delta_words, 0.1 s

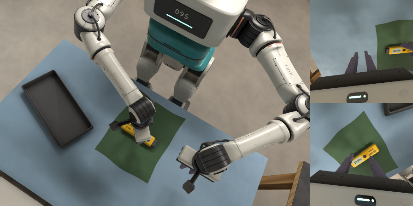R 32 839 212, -1 100 -1, -22 0 97, 62. L 213 788 76, 0 100 1, -87 0 50, 26. Base. Camera 906, 11 92 38, 99 -12 0

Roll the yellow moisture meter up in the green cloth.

R left 47 near 22 tipnear 1 ccw 9 tipleft 1 close 16 L left 39 down 9 near 19 tipnear 1 tipleft 1 B500500500
